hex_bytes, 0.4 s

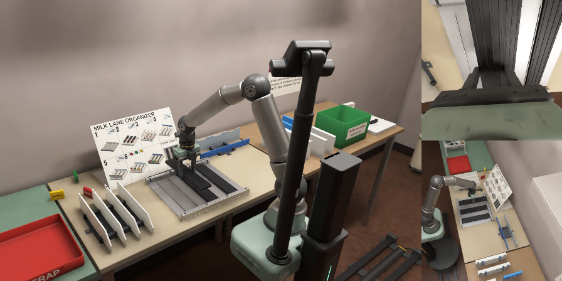R -67 809 1306, 2 100 -2, 80 0 61, 55. Base. Camera 917, 2 45 89, 100 -5 0

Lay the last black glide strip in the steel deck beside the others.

7A25939AF7F57E282596C800800800
